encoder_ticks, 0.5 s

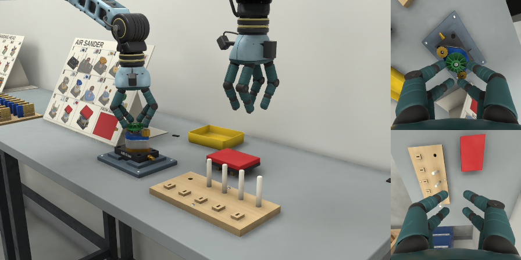R joints 88 68 -110 102 -96 69 -141, 445 -339 1068, -1 0 -100, 100 -6 -1, 26, tips 18 -21 131, 19 21 131, -19 21 131, -19 -21 131. L joints 74 7 -111 85 -104 65 -133, 386 -34 983, -1 -2 -100, -79 61 0, 34, tips 19 25 131, 19 -25 131, -19 -10 127, -19 11 127. Torso joints 930. Base. Camera -198 -835 1258, 67 68 -29, 71 -70 -1
3048,2818,794,3212,959,2832,449,26,18,-21,131,19,21,131,-19,21,131,-19,-21,131,2890,2129,784,3019,860,2791,530,34,19,25,131,19,-25,131,-19,-10,127,-19,11,127,930,0,0,2048

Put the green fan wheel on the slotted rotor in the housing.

3048,2818,794,3212,959,2832,448,26,18,-21,132,19,21,131,-19,21,131,-19,-20,131,2881,2145,797,3049,835,2805,781,18,19,14,128,17,-8,126,-19,-10,127,-19,10,127,930,0,0,2048
